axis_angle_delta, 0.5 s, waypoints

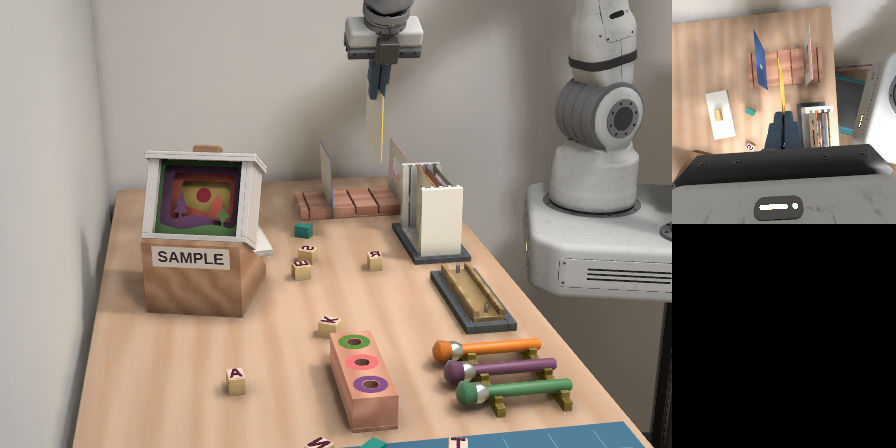R 419 147 1044, 14 -38 -91, -95 -31 -1, 1. Camera 249 1658 1364, 15 -93 -34, -99 -15 -1

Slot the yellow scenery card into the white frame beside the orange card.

position: -7.7 5.4 -1.2; rotation: -0.98 -0.18 -0.09 1.9; gripper: 0.5
